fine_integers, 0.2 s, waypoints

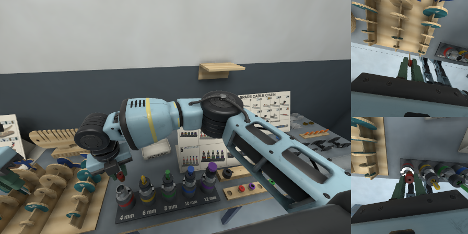R 354 139 202, 3 1 -100, 30 -95 0, 23. L 329 387 275, 0 1 -100, -1 -100 -1, 10. Base. Head -10 36. Camera 103 -15 606, 80 -15 -58, -18 -98 0
35389,13909,20182,-31012,-4711,-427,2303,32860,38726,27455,-31306,182,-68,1043,0,0,0,-1795,6197

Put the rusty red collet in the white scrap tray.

39616,11990,18045,-30918,-4671,-907,9,32894,38684,27429,-31303,181,-53,0,4,5,1,-1792,6197
